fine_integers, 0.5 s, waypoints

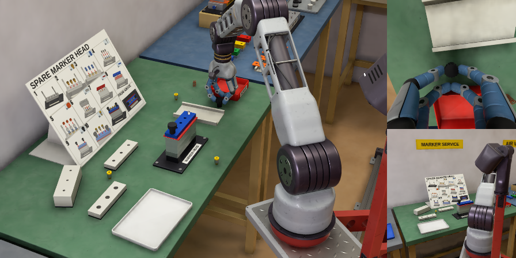R 207 -650 30, 0 1 -100, 63 -78 -1, 22, tips 18 -19 146, 18 19 146, -18 5 142, -18 -7 142. Base. Camera 1003 909 1078, -33 -76 -56, -91 41 0
20681,-65043,3010,-29541,-10451,-59,2204,1814,-1890,14604,1842,1914,14618,-1842,484,14158,-1842,-721,14196,0,0,0

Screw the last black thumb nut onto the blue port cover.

25172,-61643,6824,-26092,-17359,-25,734,1821,-426,14102,1842,-44,13874,-1842,-202,13888,-1842,-59,13894,-7,7,1
